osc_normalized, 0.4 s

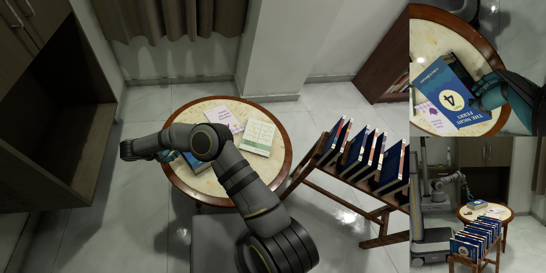R 458 252 549, 60 -76 -24, -15 19 -97, 16, tips 13 26 104, 20 55 105, 5 55 105. Base. Camera 14 156 1235, 60 -3 -80, -5 -100 0

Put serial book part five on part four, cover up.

[0.055, -0.231, 0.292, 0.090, 0.196, -0.173, 0.53, 0.000, -0.021, 0.004, 0.000, 0.000, 0.000, 0.000, 0.010, 0.003, 0.000, 0.000, 0.000]
